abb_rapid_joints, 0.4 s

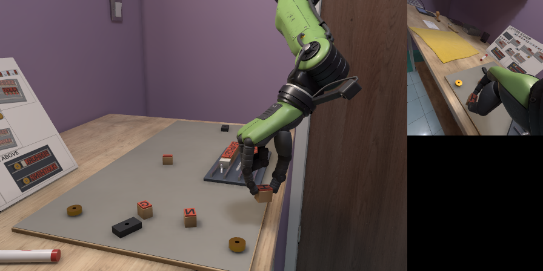R joints -44 61 120 -59 103, 300 -426 80, 10 6 -99, 63 -77 2, 9, tips 15 29 124, 15 62 125, 7 44 63, -10 42 56. Torso joints 889. Base. Camera 797 -288 320, -86 -43 -29, -44 90 0
MoveAbsJ [-44.3,60.7,119.7,-58.6,103.4], vmax, fine, tool0;
g_MoveTo 9.3;
Set_thumb [15.3,28.8,124.1];
Set_index [15.3,62.0,125.1];
Set_middle [6.9,44.2,63.1];
Set_ring [-10.1,42.2,55.8];
Set_torso [888.8];
Set_base [0.0,0.0,0.0];

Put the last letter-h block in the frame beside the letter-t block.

MoveAbsJ [-44.7,61.3,119.9,-58.5,104.2], vmax, fine, tool0;
g_MoveTo 0.0;
Set_thumb [17.0,48.2,117.4];
Set_index [18.3,43.0,118.1];
Set_middle [6.8,44.3,63.0];
Set_ring [-10.0,42.3,55.8];
Set_base [0.0,0.0,-11.0];
